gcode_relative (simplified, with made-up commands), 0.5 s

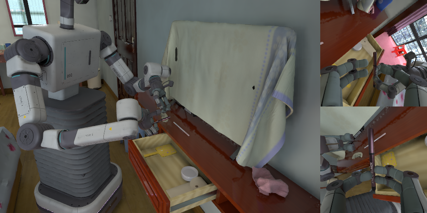R 590 -90 202, 8 79 -61, 53 -55 -64, 3, tips 0 -11 129, 12 9 130, -12 9 130. L 622 -49 259, 53 -61 -60, -15 -76 64, 23, tips 0 22 129, 12 -18 130, -12 -18 130. Camera 923 -860 656, -34 85 -40, 93 38 2

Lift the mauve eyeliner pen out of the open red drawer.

T1 G91 G1 X-1.0 Y2.3 Z1.2 A1.1 B0.1 C-0.3 S0.0
T2 G91 G1 X2.4 Y-4.5 Z-0.9 A-0.1 B0.8 C0.2 S24.3
T2 M100 (thumb) 0.0 1.1 1.8
T2 M100 (index) 0.0 -3.9 1.7
T2 M100 (middle) 0.0 -3.9 1.7
